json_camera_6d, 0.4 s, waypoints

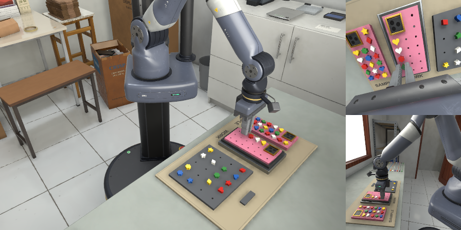R 236 47 938, 0 81 59, -69 43 -58, 11. Base. Camera 1470, -1 -81 -59
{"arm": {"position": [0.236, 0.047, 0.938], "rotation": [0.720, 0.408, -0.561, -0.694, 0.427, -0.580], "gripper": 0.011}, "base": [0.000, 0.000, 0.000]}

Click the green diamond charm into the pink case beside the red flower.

{"arm": {"position": [0.236, 0.053, 0.943], "rotation": [0.722, 0.407, -0.560, -0.692, 0.428, -0.582], "gripper": 0.000}, "base": [0.000, 0.000, 0.000]}
